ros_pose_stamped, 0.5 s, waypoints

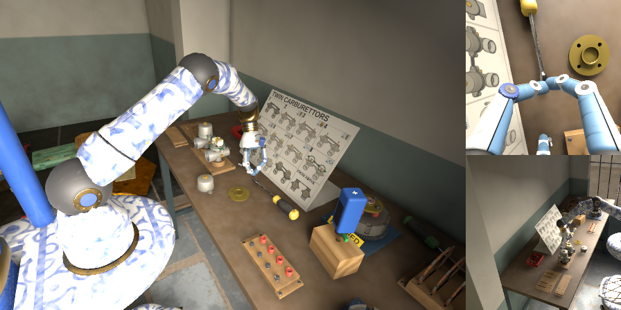R 571 114 885, -8 -42 -91, -76 61 -22, 68, tips 0 2 140, 9 7 142, -98 57 127. Base. Camera 118 -483 1410, 44 73 -52, 86 -50 2
pose: {position: {x: 0.5706, y: 0.1140, z: 0.8849}, orientation: {x: 0.403, y: -0.889, z: 0.179, w: 0.124}}
gripper: {position: 0.0677}
thumb: {thumb_x: 0.0000, thumb_y: 0.0018, thumb_z: 0.1403}
index: {index_x: 0.0089, index_y: 0.0067, index_z: 0.1425}
middle: {middle_x: -0.0975, middle_y: 0.0565, middle_z: 0.1267}
base: {forward: 0.0000, left: 0.0000, turn_left: 0.000}

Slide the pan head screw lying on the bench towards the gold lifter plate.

pose: {position: {x: 0.5702, y: 0.1154, z: 0.8965}, orientation: {x: 0.403, y: -0.889, z: 0.179, w: 0.125}}
gripper: {position: 0.0697}
thumb: {thumb_x: 0.0000, thumb_y: 0.0092, thumb_z: 0.1349}
index: {index_x: -0.0060, index_y: -0.0038, index_z: 0.1323}
middle: {middle_x: -0.0974, middle_y: 0.0568, middle_z: 0.1267}
base: {forward: 0.0000, left: 0.0001, turn_left: 0.000}
